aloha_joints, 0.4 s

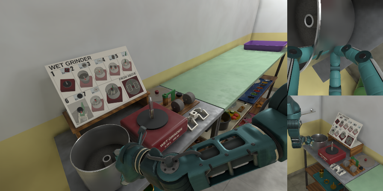R joints -84 24 49 -83 -46 -82, 278 517 85, 45 32 -83, -68 -49 -55, 4, tips 0 -20 150, 5 3 152, -5 3 150. Torso joints 810. Base. Camera -19 478 514, 86 -16 -49, -25 -96 -12
[-1.458, 0.420, 0.858, -1.453, -0.798, -1.439, 0.03, 0.000, -0.020, 0.150, 0.005, 0.003, 0.152, -0.005, 0.003, 0.150, 0.810, 0.000, 0.000, 0.000]

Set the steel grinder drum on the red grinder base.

[-1.493, 0.386, 0.859, -1.654, -0.859, -1.270, 0.26, 0.000, 0.010, 0.132, -0.033, -0.019, 0.112, 0.030, -0.017, 0.115, 0.810, 0.000, 0.000, 0.000]
